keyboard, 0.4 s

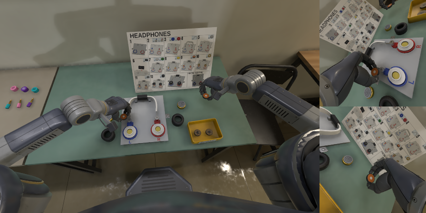R 228 573 395, 1 100 1, -50 0 87, 24, tips 15 27 124, 24 66 125, 6 65 125, -10 43 56, -22 42 51. L -163 574 283, 0 100 0, -58 0 -81, 24, tips 15 -27 124, 24 -66 125, 6 -66 125, -10 -43 56, -22 -42 51. Base. Head -5 60. Camera 1456, 0 87 50, 100 0 0

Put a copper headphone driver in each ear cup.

R> a95 f1 s61 q8 x15 thumb 0 2 -1 middle -1 -1 -1 L> d20 f24 s45 e3 x15
